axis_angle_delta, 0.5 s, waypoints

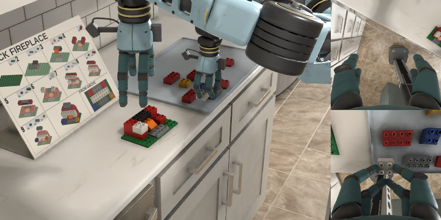R 315 -278 970, 0 0 -100, -43 -90 0, 26, tips 18 -22 130, 19 21 131, -19 5 130, -19 -5 131. L 452 290 1274, 0 0 -100, 0 -100 0, 112, tips 19 66 131, 19 -66 131, -19 -66 131, -19 66 131. Base. Camera 315 1206 1726, 8 -87 -48, -100 -8 -1

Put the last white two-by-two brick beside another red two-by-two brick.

right position: 9.4 8.7 4.2; rotation: -0.05 -0.22 -0.97 2.0; gripper: 1.1; thumb: 0.0 1.0 -0.3; index: 0.0 -1.7 -0.6; middle: 0.0 -1.7 -0.9; ring: 0.0 1.6 -0.9
left position: 0.1 0.1 0.0; rotation: -0.66 0.75 -0.01 0.1
base: 0.0 0.0 0.0
